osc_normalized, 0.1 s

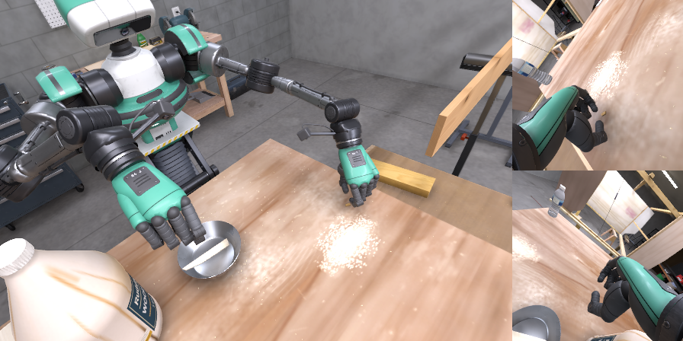R 662 -185 535, 21 1 -98, 97 8 21, 10, tips 18 29 107, 17 65 108, 6 44 74, -10 40 66, -21 39 59. L 708 194 336, 0 1 -100, -87 50 1, 9, tips 17 -29 107, 18 -64 108, 6 -43 74, -10 -40 66, -21 -39 60. Camera 943 -227 872, -62 42 -66, 65 74 -15

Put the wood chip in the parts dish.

[0.000, 0.000, 0.000, 0.000, 0.000, 0.000, 0.78, 0.000, 0.000, 0.000, 0.000, 0.000, 0.000, 0.000, 0.000, 0.000, 0.000, 0.000, 0.000, 0.000, 0.000, 0.000, -0.003, 0.000, -0.004, 0.000, 0.000, 0.000, 0.81, 0.000, 0.000, 0.000, 0.000, 0.000, 0.000, 0.000, 0.000, 0.000, 0.000, 0.000, 0.000, 0.000, 0.000, 0.000]
